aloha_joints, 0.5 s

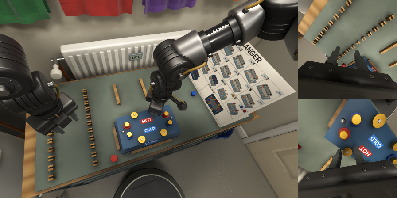R joints 95 7 -125 100 -55 -1 -52, 471 -90 100, 0 0 -100, -80 60 0, 36. L joints 105 27 -130 111 -55 1 -156, 482 230 154, 0 0 -100, 57 -82 0, 46. Torso joints 819. Base. Camera 267 73 638, 42 -25 -87, -32 -94 12
[1.826, 0.468, -2.262, 1.930, -0.960, 0.026, -2.719, 0.42, 1.659, 0.119, -2.188, 1.754, -0.961, -0.018, -0.900, 0.33, 0.819, 0.000, 0.000, 0.000]

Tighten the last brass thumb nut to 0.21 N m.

[1.826, 0.468, -2.262, 1.930, -0.961, 0.027, -2.719, 0.42, 1.659, 0.122, -2.185, 1.754, -0.963, -0.016, -0.885, 0.00, 0.819, 0.000, 0.000, 0.000]
